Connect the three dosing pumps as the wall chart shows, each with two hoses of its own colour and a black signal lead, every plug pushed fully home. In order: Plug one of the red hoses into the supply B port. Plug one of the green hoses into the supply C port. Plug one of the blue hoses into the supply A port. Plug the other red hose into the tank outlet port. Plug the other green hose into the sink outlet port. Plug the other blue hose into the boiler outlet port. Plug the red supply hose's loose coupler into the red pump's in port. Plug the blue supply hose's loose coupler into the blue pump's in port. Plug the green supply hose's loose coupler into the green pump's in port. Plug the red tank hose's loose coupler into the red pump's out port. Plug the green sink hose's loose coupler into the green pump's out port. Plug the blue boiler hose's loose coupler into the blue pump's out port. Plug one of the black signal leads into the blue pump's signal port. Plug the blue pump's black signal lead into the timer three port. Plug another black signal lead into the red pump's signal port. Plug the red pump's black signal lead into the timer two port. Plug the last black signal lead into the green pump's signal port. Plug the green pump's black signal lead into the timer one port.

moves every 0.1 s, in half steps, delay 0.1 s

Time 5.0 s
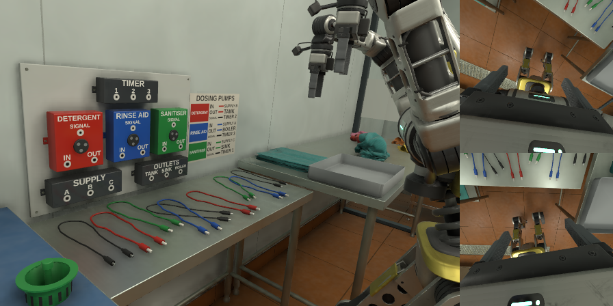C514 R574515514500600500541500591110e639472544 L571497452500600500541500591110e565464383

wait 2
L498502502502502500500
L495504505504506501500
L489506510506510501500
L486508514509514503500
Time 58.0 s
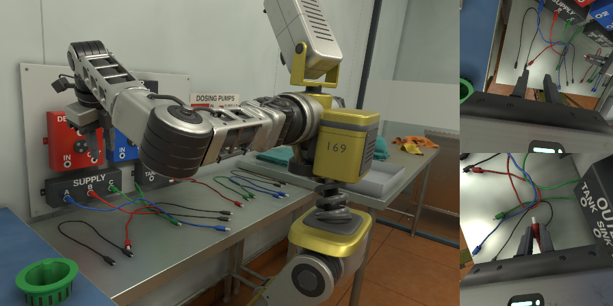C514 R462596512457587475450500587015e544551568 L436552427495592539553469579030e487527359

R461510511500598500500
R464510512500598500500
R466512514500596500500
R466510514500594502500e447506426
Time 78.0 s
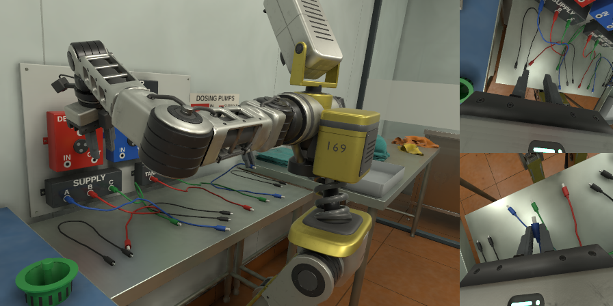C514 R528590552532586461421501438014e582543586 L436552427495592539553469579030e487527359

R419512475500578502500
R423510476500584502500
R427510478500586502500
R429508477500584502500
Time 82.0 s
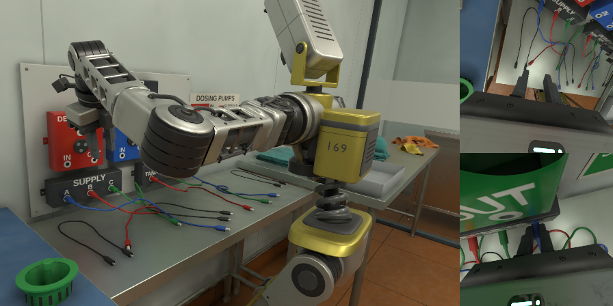C514 R464600552462587531564500577014e549559567 L436552427495592539553469579030e487527359

hold
R502498498
hold
R502498498500500500516
hold
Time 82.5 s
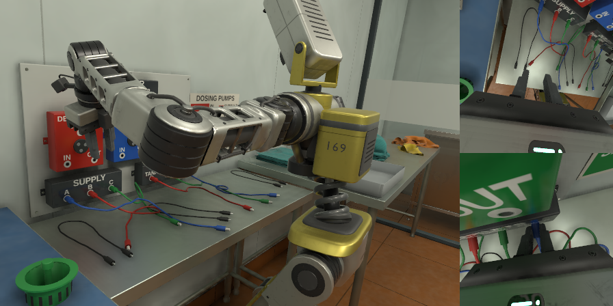C514 R464600552462587532564500577014e549559567 L436552427495592539553469579030e487527359

hold
hold
R502498500 L500502500500498500500
R511484494 L503508504500486502500e508508497
R524464488e506486513 L503518506498470502500e511512494
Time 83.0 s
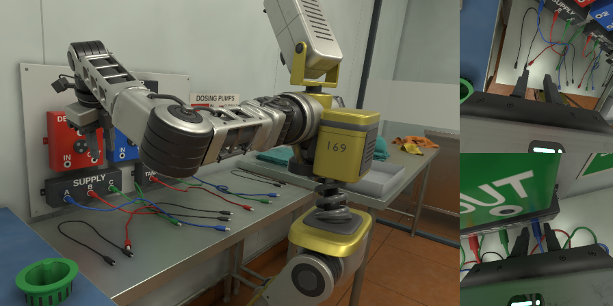C514 R465600551462587532564500577030e550559567 L436552427495592539553469579030e487527359

R546440484498496498500e520478525 L506530509494450501500
R566426485494492499500e534474535 L508538513490432500500
R587430498489488498500 L511546514489424494500
R599438512488484498500 L511548516490420488500
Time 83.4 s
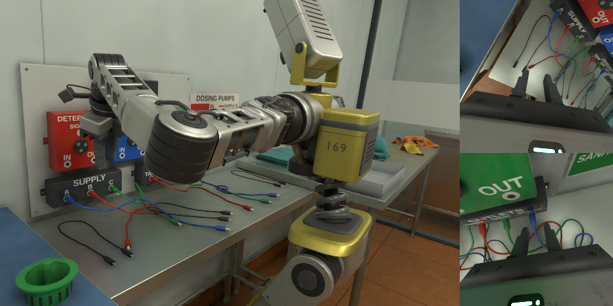C514 R474588548461587529562502579030e554555572 L437558429482594531522474594030e489528358

R605446523487480496500 L511548516493420483500
R610452526487478494500 L511548516495420481500
R610452528485478494500 L511548516497418480500
R608452528485478494500 L511548516497416484500
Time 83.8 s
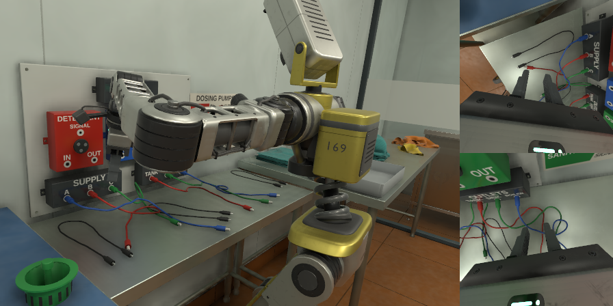C514 R496576552459590515550508586030e575550583 L439569432480597512463481591030e482526362

R608454528485476494500 L511548516494416491500
R610454528487476494500 L511548514487414496500
R610452528487476492500 L511548516480412499500
R608452528487476492500 L511550516471412499500
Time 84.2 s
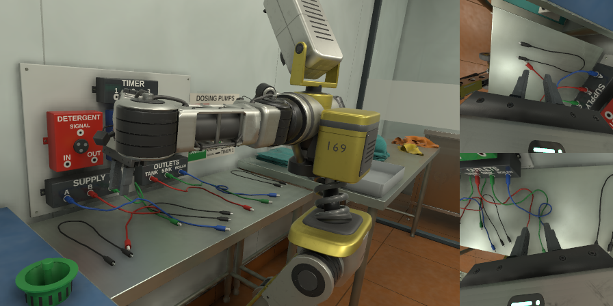C514 R523564559462592497533517593030e611536584 L442581436486599492411491545030e470525373

R604454529487478492500 L511554514463414496500
R596456526487478492500 L511556514458418493500
R574464520489482496500 L510568512464430490500e451506597
R553474513493488497500e547464464 L510578511470446489500e467510581
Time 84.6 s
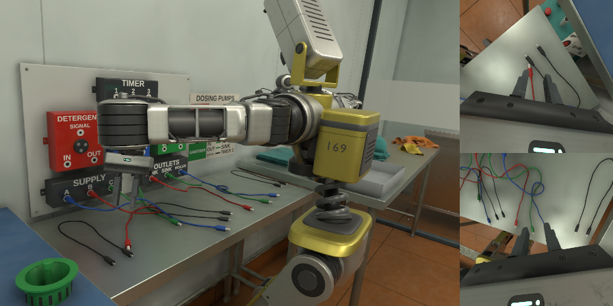C514 R545554564468593483519524595030e633519574 L444593440504592461401499485030e457528394

R528486508 L505566505483468493500
R509496503498498498500 L503552504493486497500
L500528502
L500512500500500500500
